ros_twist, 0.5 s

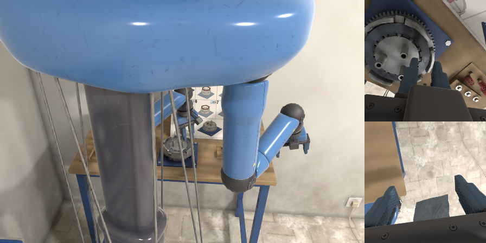R 476 -343 133, 35 -11 -93, 34 -91 23, 94. L 458 83 86, 9 -7 -99, 76 -64 11, 25. Base. Camera -590 -348 920, 76 33 -56, 41 -91 1

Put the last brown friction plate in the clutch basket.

right_twist: {linear: {x: 0.000, y: 0.000, z: 0.000}, angular: {x: 0.00, y: 0.00, z: 0.00}}
right_gripper: {position: 0.094}
left_twist: {linear: {x: -0.019, y: 0.146, z: 0.072}, angular: {x: -0.01, y: -0.22, z: 0.51}}
left_gripper: {position: 0.032}
cmd_vel: {linear: {x: 0.000, y: 0.000}, angular: {z: 0.000}}
